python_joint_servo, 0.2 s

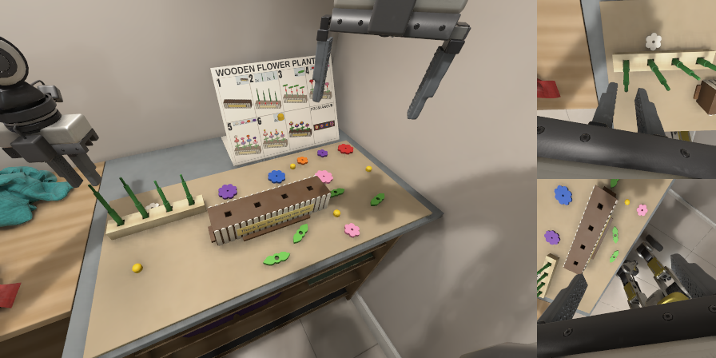R joints 123 49 -88 108 -60 108 -79, 360 -200 1168, 0 0 -100, -60 -80 0, 110. L joints 111 48 -111 91 104 -85 34, 484 262 1002, 0 0 -100, -10 -100 0, 25. Torso joints 409. Base. Head -13 44. Camera 120 -18 1286, 70 -16 -69, -22 -98 0
right.servo_j([2.145, 0.860, -1.533, 1.882, -1.051, 1.892, -1.382])
right.gripper.move(0.110)
left.servo_j([1.933, 0.841, -1.930, 1.591, 1.811, -1.484, 0.598])
left.gripper.move(0.025)
torso.move(0.409)
base.move(0.000, 0.000, 0.000)
head.move(-0.221, 0.767)

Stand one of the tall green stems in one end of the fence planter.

left.servo_j([1.891, 0.840, -1.973, 1.605, 1.781, -1.406, 0.606])
head.move(-0.222, 0.766)
